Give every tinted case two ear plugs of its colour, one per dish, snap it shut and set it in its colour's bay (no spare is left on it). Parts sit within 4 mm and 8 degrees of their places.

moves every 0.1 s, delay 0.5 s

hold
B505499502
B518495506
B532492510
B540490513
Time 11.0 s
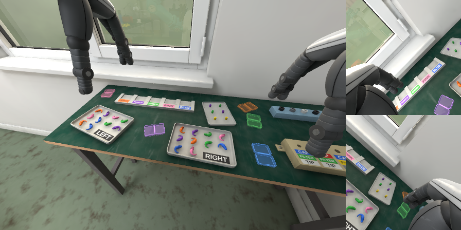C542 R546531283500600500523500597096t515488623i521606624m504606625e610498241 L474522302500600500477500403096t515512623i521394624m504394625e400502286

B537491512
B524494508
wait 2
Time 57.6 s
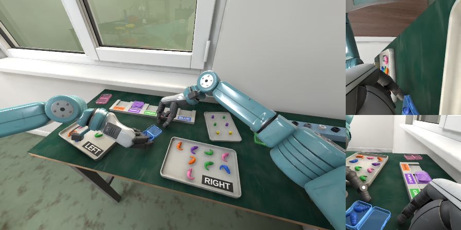C542 R491586332462582457425500566007t515532624i515562626m507544574e568557279 L476587315547572551426501567033t515487624i515421625m507457574e376548273

L500492500t501493499i501506499m500500497
R499500498 L500485500i500506499m500500497
R496500495 L500481500m500500497
R494500493 L500482500m500500497
R492500491 L500489500m500500497
R491500490 L500498500
R495499494e503497501 L500509501m500499498e500498500
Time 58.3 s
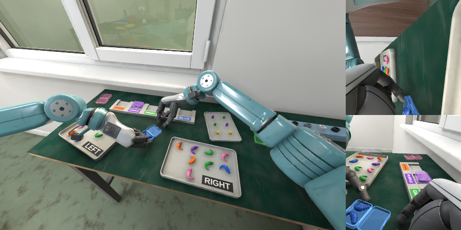C542 R491586332462582457425500566007t515532624i515562626m507544574e568557279 L476586315547572551425501567030t515485625i516424625m507457572e376548273

R500497500e502495501 L500517501
R500495500i500499499 L500517500
R497494496 L500514500
R494490493 L500509500
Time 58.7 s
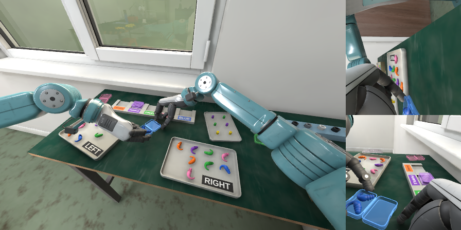C542 R489586330462582457425500566007t515532624i515562626m507544574e569558279 L476579315547572551425501567030t515485624i515424625m507456568e376546273

R493486492 L500505500
R490486488
R487489485 L500501500
R486495484
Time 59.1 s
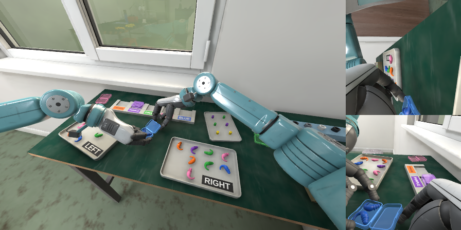C542 R487585328462582457425500566006t515532624i515562626m507544574e570557279 L476584315547572551425501567030t515485624i515424625m507455566e376546273

R486501485
R488506487
R491507490
R495505494
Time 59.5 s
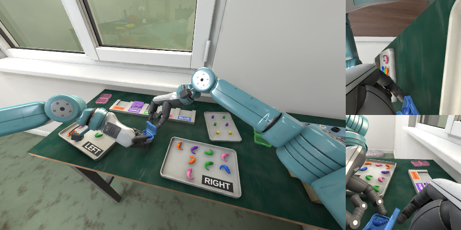C542 R485580325462582457425500566006t515532624i515561625m507544574e571555279 L476587315547572551426501567030t515485624i515424625m507455566e376547273

hold
hold
hold
R499505500
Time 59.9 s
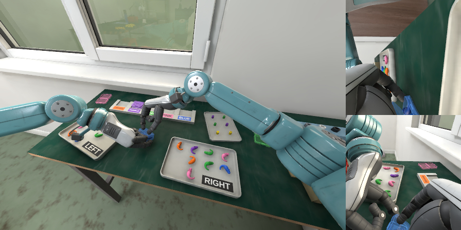C542 R479579318462582457425500566006t515532624i515561625m507544574e570555279 L476587315547572551426501567030t515485624i515424625m507455566e376547273

R498510499
R497513499
R497515498t498500500
R498514498
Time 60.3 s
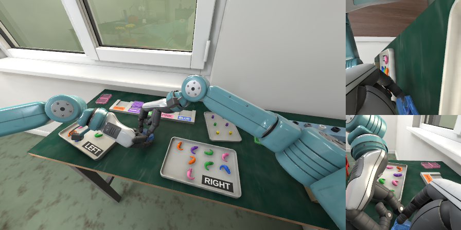C542 R477581316462582457425500566006t515532624i515561625m507544574e570556279 L476587315547572551426501567030t515485624i515424625m507455566e376547273

Rt497504499i500499500m500499499
Rt497508498i500496499m500500497
Rt498510497i501493498
Rt497507498i500496499m500500497
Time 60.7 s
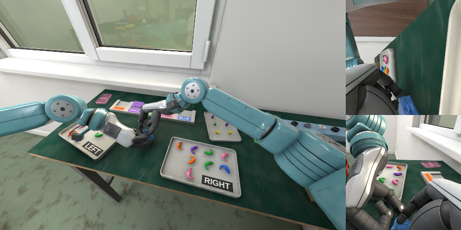C542 R476582317461582457425499566005t518532624i516560625m507544574e570558279 L476587315547572551426501567030t515485624i515424625m507455566e376547273

Rt497502499i500499500m500500497 L500497500
Rt496499501i499502502m500500497 L500494500
Rt496497501i499504502m500500497 L500493501
R502508499t496496501i499505502m500500497 L500494501t498493500m500500499
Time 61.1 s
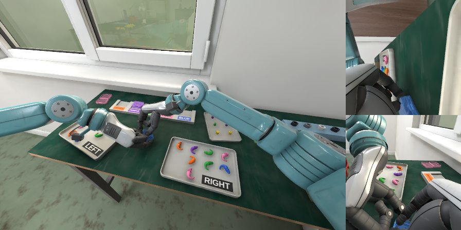C542 R476583317461581457425499566000t519535624i516557624m507544573e570558279 L476587315547572551426501567030t515485624i515424625m507455566e376547273

R504496502t496495501i499506502m500500499e502492502 L500496501
R507483504500501498500t496495501i499507502
R511476503501506498500t498490502i499511502m500500502
R516479500502511498500t499481502i499519502m500498504
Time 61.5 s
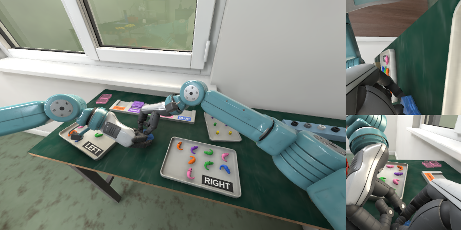C542 R476583316461581457425499566000t519541622i517552622m507544569e570559279 L476586315547572551426501567030t516485624i515424625m507455566e376547273

R524485499502518497500t500476501i499524501m499499504
R530489498503523496500t500481500 L500499500
R534491496503527496500m500501504 L502491501
R536493496503529495500 L506482504500498500500
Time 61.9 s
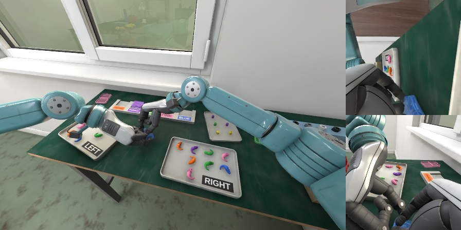C542 R477580317462582457425500566000t516537623i516557624m507544567e571555279 L476584315547572551426501567030t514485625i515424625m507455565e376547273

R537494496502530494500t500498500 L514478511500495500500t501494499
R537495497501530494500 L522479517500492500500
R537497497500530494500e515483491 L530483523500490500500
R537497497500530494500e509482494 L535487526500488500500
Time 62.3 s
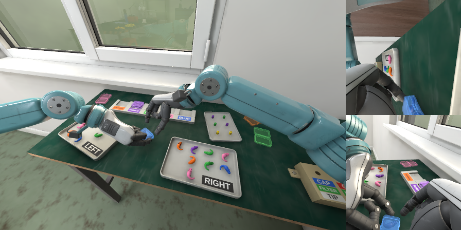C542 R485573317458585468440501580029t515517625i515579626m506543571e584548277 L476584315547572551426501567030t514485625i515424625m507455565e376547273

R536497497499530493500e504484497 L537492527500487500500
R536499498498531493500e499486500 L537496528500487499500
R536499498498531493500e497487501 L537500528501487499500
R536499498497530494500e497488501 L537503528501487500500
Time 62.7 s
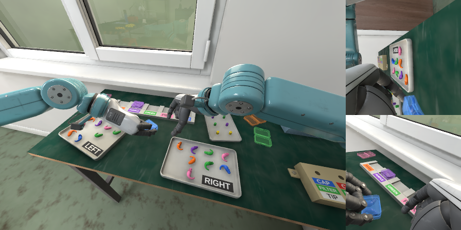C542 R502570316456589493484500599040t515509624i515584626m507544574e596542271 L481576319543572554421501562030t514485624i515424625m507455565e380546279

R536500498496530494500e495483501 L535506527500487500500
R535501498495530494500e494472499 L532509525500488500500
R535501498494530494500e492465497 L525512519501491500500
R536500499494530495500e494464494 L517513513501494500500
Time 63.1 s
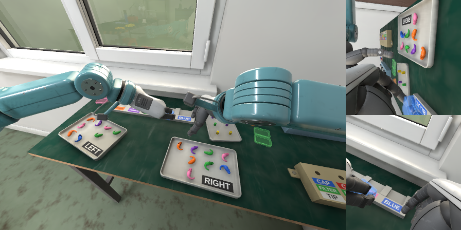C542 R519569316465593511529500596040t515509624i515584626m507544574e599535269 L496572331533572561412501547030t514485624i515424625m507455565e393546293

R536501499494530496500e493466493 L508509507
R536501499494531497500e491468493
R536501500494531497500e490472494 L500501500
R536502500494530498500e490476494 Le500498499
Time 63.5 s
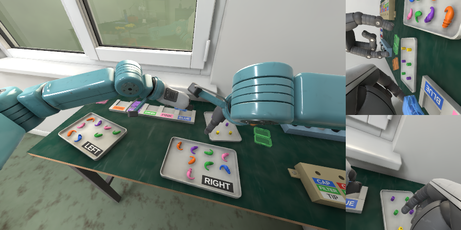C542 R533569315478596519563500577040t515509624i515584626m507544574e598527269 L509573341522572565405501531030t514485624i515424625m507455565e410547303

R537503500493529499500e492484496 L500500500
R537505500493529499500e492490499
R536505501494529500500e497497500
R533504500495527501500
